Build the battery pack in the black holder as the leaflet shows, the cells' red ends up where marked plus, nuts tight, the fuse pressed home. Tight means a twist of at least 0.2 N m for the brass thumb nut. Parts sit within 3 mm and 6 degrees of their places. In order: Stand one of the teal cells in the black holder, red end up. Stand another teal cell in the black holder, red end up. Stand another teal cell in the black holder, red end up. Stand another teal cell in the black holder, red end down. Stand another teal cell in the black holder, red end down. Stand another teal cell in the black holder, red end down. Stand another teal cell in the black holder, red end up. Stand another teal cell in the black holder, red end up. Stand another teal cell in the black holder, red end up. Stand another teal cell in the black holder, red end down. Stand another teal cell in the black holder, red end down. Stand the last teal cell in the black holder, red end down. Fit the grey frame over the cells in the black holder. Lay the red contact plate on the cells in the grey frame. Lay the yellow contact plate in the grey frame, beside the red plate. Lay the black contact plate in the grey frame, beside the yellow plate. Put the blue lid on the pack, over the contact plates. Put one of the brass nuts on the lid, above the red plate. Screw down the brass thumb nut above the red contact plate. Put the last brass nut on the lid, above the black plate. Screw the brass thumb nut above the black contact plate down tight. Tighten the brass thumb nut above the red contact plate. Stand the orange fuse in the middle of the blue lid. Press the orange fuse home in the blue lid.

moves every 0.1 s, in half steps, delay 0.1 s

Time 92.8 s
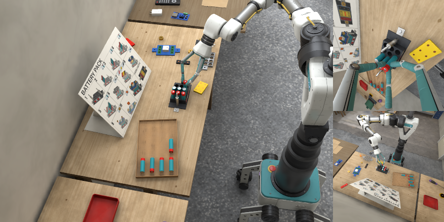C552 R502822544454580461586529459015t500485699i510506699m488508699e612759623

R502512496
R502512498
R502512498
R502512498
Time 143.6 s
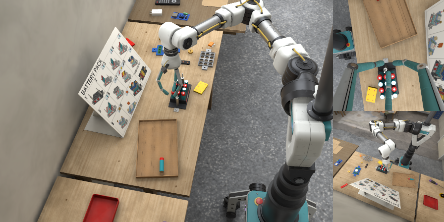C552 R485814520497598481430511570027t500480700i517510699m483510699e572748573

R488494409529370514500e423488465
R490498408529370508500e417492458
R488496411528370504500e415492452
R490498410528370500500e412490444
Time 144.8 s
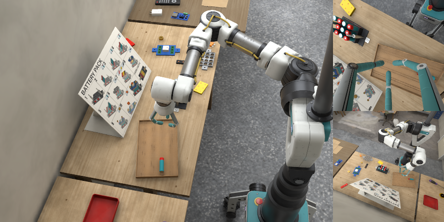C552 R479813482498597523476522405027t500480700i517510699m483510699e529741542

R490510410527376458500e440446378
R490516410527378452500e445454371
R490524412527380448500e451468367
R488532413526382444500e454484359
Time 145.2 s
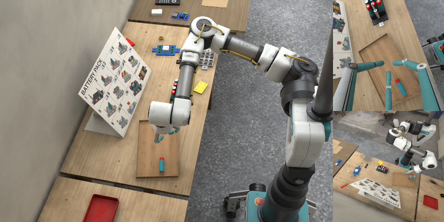C552 R477815467499592539556532423027t500480700i517510699m483510699e518732522

R488538413526384440500e462492356
R490542410526386436500e468506350
R490544412523388432500e477506345
R490542414523394430500e484526355
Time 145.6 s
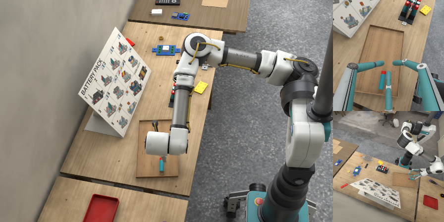C552 R475821454501585552597512479027t500480700i517510699m483510699e511730498

R491540420521402432500e491538368
R494532434518420443500e495546398
R495524450513442457500
R498512470508464473500
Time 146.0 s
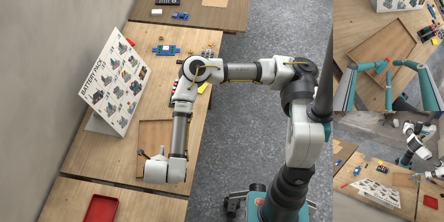C552 R473827442501578562593476529027t500480700i517510699m483510699e509734476

hold
hold
hold
hold
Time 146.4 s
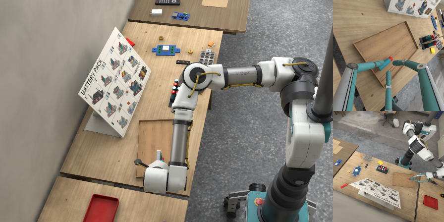C552 R473828440500576564586467538027t500480700i517510699m483510699e509738470

hold
hold
R502500500
R502500502
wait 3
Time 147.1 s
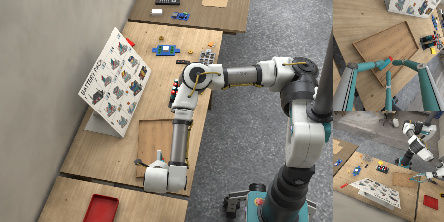C552 R473829440500577564586468539027t500480700i517510699m483510699e509738470

hold
R502514498
R502528498
R502540498
R502540498
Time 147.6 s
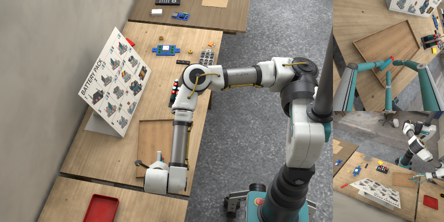C552 R473832440500577564586467539027t500480700i517510699m483510699e509739470

R502536498
R502532498t500503500i498499500m502499500
R502522498t500506500i496498500m504498500
Rt500506500i496498500
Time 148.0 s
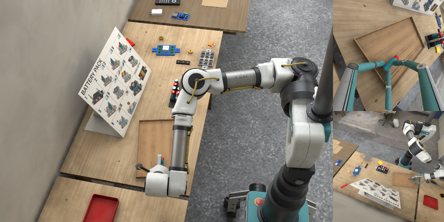C552 R473837440500576564586467538026t500481700i517510699m483510699e509744469

R502504500t500506500i496498500m504498500
R502504500t500503499i496498499m502498499
Rt500507497i491495497m507495497
R502504500498502500500i490494497m508494497
Ri490494497
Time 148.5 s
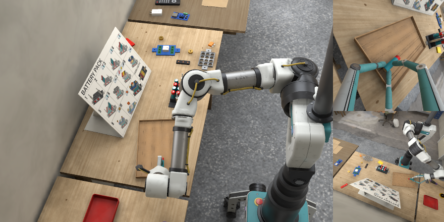C552 R473838440500576565586468538020t500486699i516510699m486509699e509745469

Rt500508497i489493496m509494496
Rt500509497i487492496m510493496
Ri486491495m512492495
R504490500
R504466500e503472508
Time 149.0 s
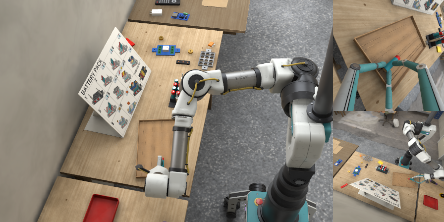C552 R473838440500576564587468538019t500486699i516509699m487509699e509745469

R504440504
R505418508498500502500i492497498m509492496
R507400518494502506500t500507498i500502501m507492497e507428544
R508382534491506511500m507491497e518390555
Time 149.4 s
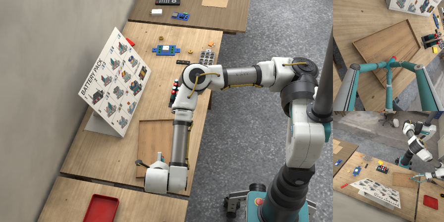C552 R473830440500577564587469538014t500486699i509505697m487509699e509739471

R514372553487510515500e528376580
R519372571483512517500i499500500m507490497e537378608
R526388592477516522500e546396641
R530414612470520526500e558418676
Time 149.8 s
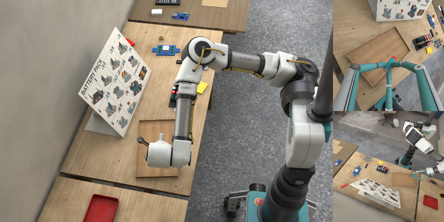C552 R474810449496582557591479536015t500487699i510506698m487509699e513721483

R535440632466522530500t500508497i498500499m508489495e574442703
R538466642462526533500t500507498i500501500m507489496e587476719
R540482646460528531500e604510729
R540492648458528531500m508490496e622538724
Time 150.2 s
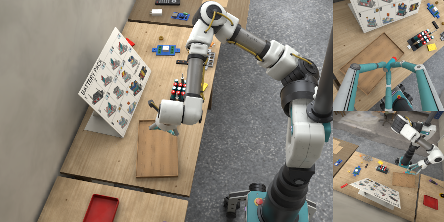C552 R479801469487590542597502526015t500486699i509507698m486508699e524709514

R540496648456528529500i496497499m509492497e645554715
R542496645456530527500t500504499i499498500m506495498e668564699
R542496645456530525500i501499500e687580680
R540498646455530523500t500506498i499499499m507493497e701596657
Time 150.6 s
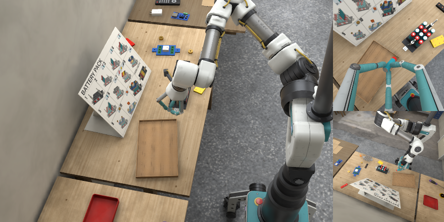C552 R484801493477595521597522507015t500486699i509506698m486509699e546716550

R540500648455530521500i497499499m508492497e713610632
R540502648453530521500e719618601
R540506648453530519500
R538508650451530517500m509492496
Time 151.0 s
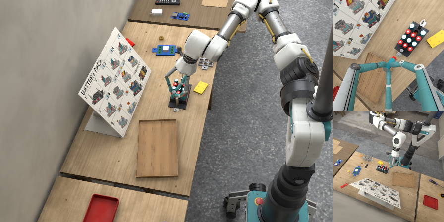C552 R490802516467594500593533484015t500486699i509506698m486509699e579732573

R538512650451528515500
R538514648451528513500
R535516634455524511500
R530514610462520509500
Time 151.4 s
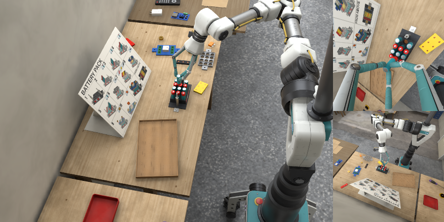C552 R495804539458588480586532460014t500486699i509506698m486509699e610750579

R521508577474514508500
hold
R505498516494504502500
R502498502
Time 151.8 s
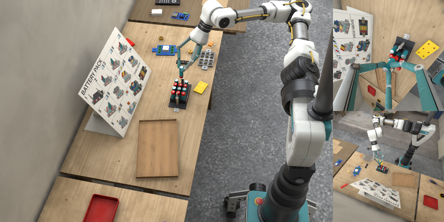C552 R498805551452583471581529449014t500486699i509506698m486509699e623757577

hold
hold
Ri498500499m509491496
hold
R502496496
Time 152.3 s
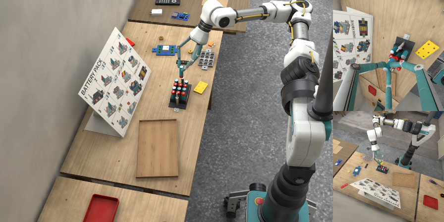C552 R498805551452583470581528449014t500486699i509506698m486508699e624757577

hold
R500496496
hold
hold
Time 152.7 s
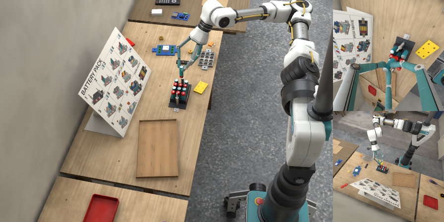C552 R498805551452583470581528449015t500486699i509506697m486508699e624757577

hold
hold
R500516496502500498500
R500536496506500496500
R498558496i497501500e498504500
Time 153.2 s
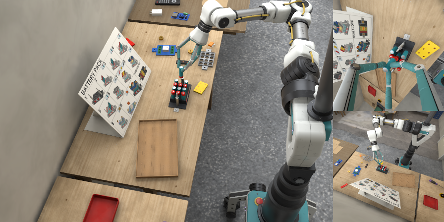C552 R497806551453583471581528449015t500486699i509506697m486508699e623757577

R500568496e500512498
R502566496502500500500e502508500
R502556498e504508498
R502538498e502502500
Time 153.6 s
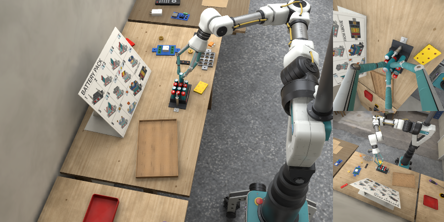C552 R497817551454584472582528450015t500486699i509507698m486508699e622758577

hold
R502504498
hold
hold
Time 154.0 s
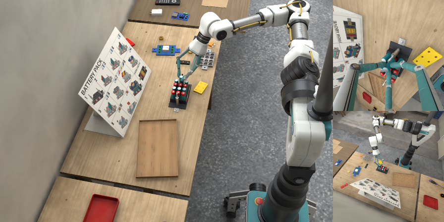C552 R497821551454584473582528450015t500486699i509507698m486508699e623758577

hold
R502498498502500498500
R500498498504500496500i498499499
R500500498
R500502498
R502506498
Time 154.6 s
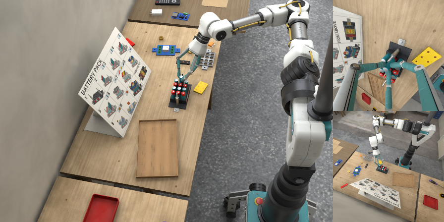C552 R497821551455585474582528450015t500486699i509507698m486508699e622757577

R502508498
R502510496
R502510496
R502510498
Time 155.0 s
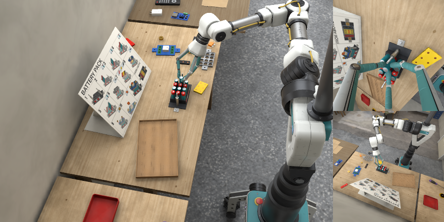C552 R497823551456586474582527450015t500486699i509507698m486508699e621757577

R502510498
R502508498
R502508498
R502508498
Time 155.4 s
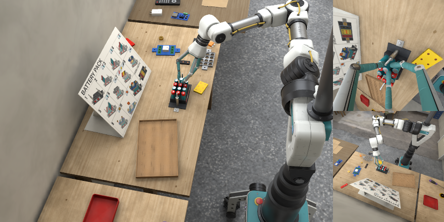C552 R497825551456586474582527450015t500486699i509507698m486508699e621757577

R502508498
R502506498
hold
hold
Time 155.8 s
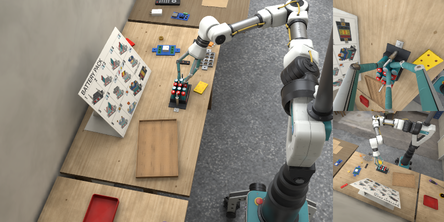C552 R497827551456586474582527450015t500486699i509507698m486508699e621757577

hold
hold
Rt500505498m507494497
Rt500502500i499500500m502498499
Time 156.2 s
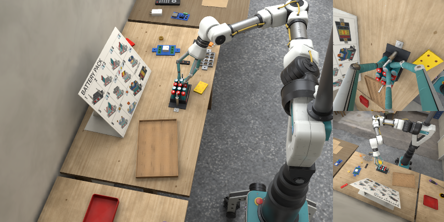C552 R497827551456586474582527450015t500486699i509507698m486508699e621757577

Rt500499500i501500500m499500500
Rt500499500i501501500m499500500
Rt500498500i502501500m499500500
Rm499500500
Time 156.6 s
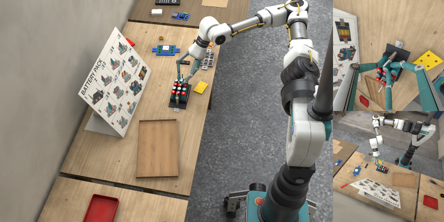C552 R497827551456586474582527450017t500485699i509507698m485510699e621757577

R502492496t500498500i502501500m498501500
R502470496t500492500i508504501m492504500
R502440496t500486500i514507501m485508500
R500404498t500478500i517509501m479511500
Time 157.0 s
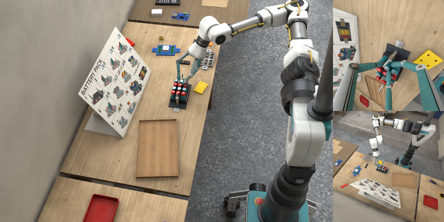C552 R497826551456586474582527450024t500482699i513509698m483511699e621757577

R502378498t500481500i517509501m483509500
R502362498t500484500i517509501m487507500
R502356496t500486500i516509500m489507500
R502354496t500489500i512507500m491505500
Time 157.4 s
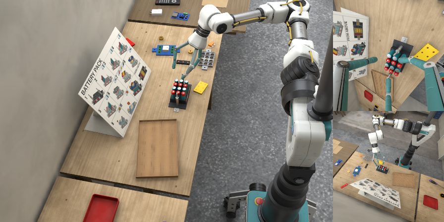C552 R497809551455586474582528450074t500456699i535521700m460523699e621756577

R502358496i507504500m495503500
R502376498
R502404498
R502438498
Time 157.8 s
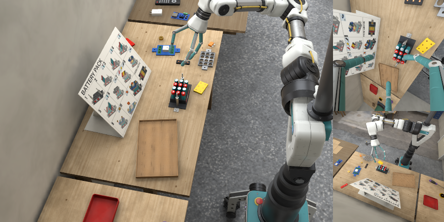C552 R497787551455586474582528450097t500445699i547527700m452528699e617752578

hold
hold
hold
hold
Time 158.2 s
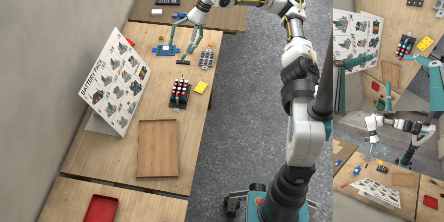C552 R497779551456586474582527450097t500445699i547527700m452528699e615750578

hold
R502500498502502496500
R504506504505506484500
R507510512508512469500
R511512519515518453500
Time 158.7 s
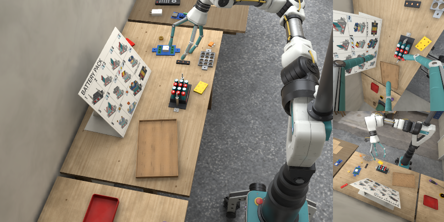C552 R498780552459588476583524449097t500445699i547527700m452528699e613749578

R516504527520526443500e417430494
R522494533526530440500e415418490
R524480534528530446500e425420485
R524476528525524458500e439436484
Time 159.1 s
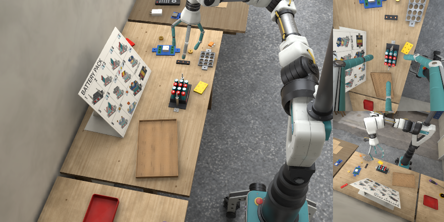C552 R502782557485598489579505439097t500445699i547527700m452528699e601740578

R515480519518516475500
R509486509511508487500
hold
hold
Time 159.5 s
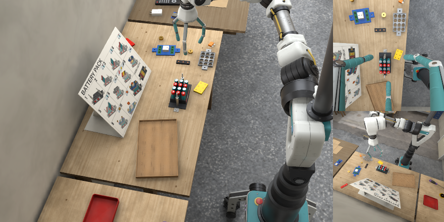C552 R505780561500600500574500433097t500445699i547527700m452528699e593731576

hold
hold
R511516507
R519538521
R533566538
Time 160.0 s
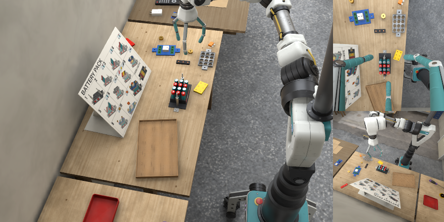C552 R505780562500600500574500432097t500445699i547527700m452528699e593731576

R542584551
R546596557
R548600559
R548602561
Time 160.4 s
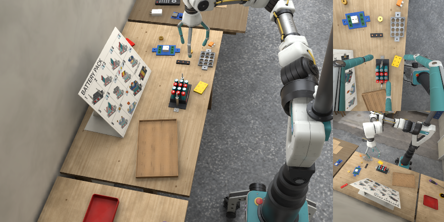C552 R511792569500600500574500432097t500445699i547527700m452528699e600740578

R550602561500502500500
R550604561
R550604561
R550602561
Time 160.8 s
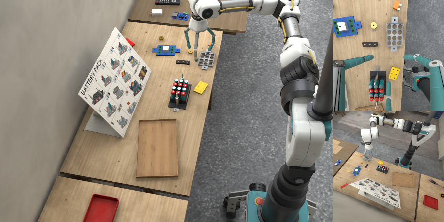C552 R518810580500600499573500432097t500445699i547527700m452528699e610750579

R546596559
R539582549
R533562536
R519536521
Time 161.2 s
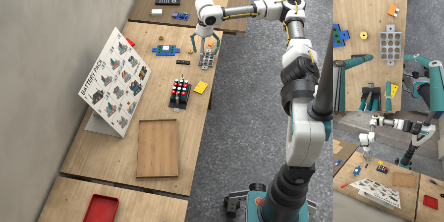C552 R526826589500600499573499432097t500445699i547527700m452528699e617755578

hold
R504504502
hold
hold
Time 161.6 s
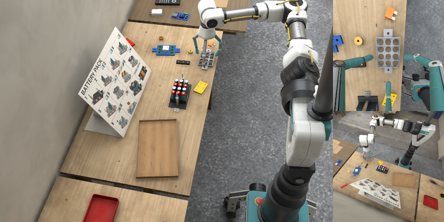C552 R528831592500600499573500432097t500445699i547527700m452528699e619757578

hold
R500512498
R500526500
R500538500
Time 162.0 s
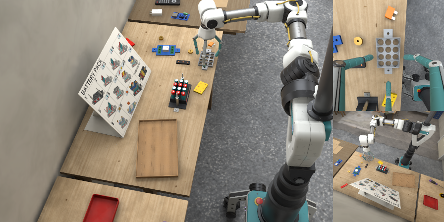C552 R528832593500600500573500432097t500445699i547527700m452528699e619757578

R500538500
R502536498
R502530498
R502520498
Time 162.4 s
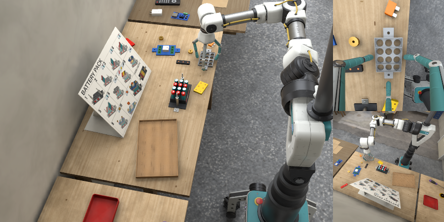C552 R528839593500600500573499432097t500445699i547527700m452528699e619756578

hold
hold
Rt500503500i498498500m503498500
Rt500505500i496497500m505497500
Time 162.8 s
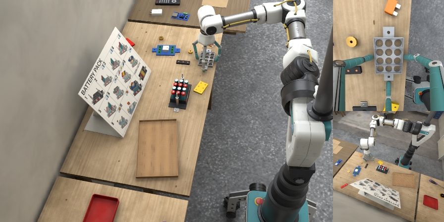C552 R528841593500600500573500432097t500445699i547527700m452528699e618756578

Rt500505500
Rt500505500i496498500m505497500
Rt500505500i495498500
Rt500505500m504497500
